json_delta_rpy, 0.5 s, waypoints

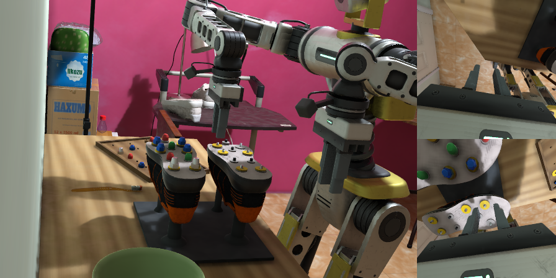R 351 -61 1010, 0 0 -100, -16 -99 0, 32. L 330 359 1047, 0 0 -100, -14 -99 0, 30. Base. Camera 892 1043 1350, -41 -87 -28, -91 39 12

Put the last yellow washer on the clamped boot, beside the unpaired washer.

{"right": {"position": {"x": -15.4, "y": -113.0, "z": -10.0}, "rotation": {"roll": 0.1, "pitch": 0.2, "yaw": -36.5}}, "left": {"position": {"x": -0.5, "y": 0.2, "z": 0.4}}, "base": {"forward": -0.1, "left": 0.0, "turn_left": 0.0}}
